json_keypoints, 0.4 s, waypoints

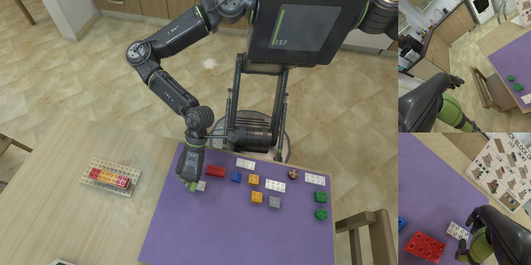R 489 -277 40, -1 0 -100, 99 -15 -1, 18, tips 17 24 106, 17 70 108, 6 43 74, -10 40 66, -22 39 60. L 446 285 305, 0 0 -100, -100 0 0, 96, tips 15 12 123, 21 -106 124, 4 -106 125, -13 -107 122, -28 -104 102. Base. Camera 746 -232 738, -53 -7 -85, -11 99 -1
{"right": {"points": [490.1, -276.2, 159.5, 470.6, -273.9, 39.7, 507.8, -279.4, 39.4], "thumb": [17.1, 24.0, 106.2], "index": [16.9, 69.8, 107.5], "middle": [6.1, 43.4, 74.1], "ring": [-9.9, 40.4, 66.1], "little": [-21.7, 39.4, 60.0]}, "left": {"points": [446.3, 286.0, 424.6, 388.0, 285.4, 304.7, 504.0, 285.4, 304.4], "thumb": [15.0, 12.0, 123.1], "index": [21.1, -105.7, 124.2], "middle": [4.0, -106.2, 125.3], "ring": [-12.6, -106.9, 121.5], "little": [-28.1, -104.4, 102.2]}, "base": [0.0, 0.0, 0.000]}

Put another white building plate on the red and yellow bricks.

{"right": {"points": [493.6, -283.9, 134.4, 476.5, -283.3, 14.2, 513.6, -287.6, 14.7], "thumb": [17.2, 24.2, 106.3], "index": [16.3, 70.0, 107.9], "middle": [6.0, 43.4, 73.6], "ring": [-10.6, 40.4, 66.2], "little": [-21.4, 39.7, 59.7]}, "left": {"points": [446.4, 285.9, 424.5, 388.1, 285.3, 304.6, 504.1, 285.4, 304.4]}, "base": [0.0, 0.2, 0.000]}
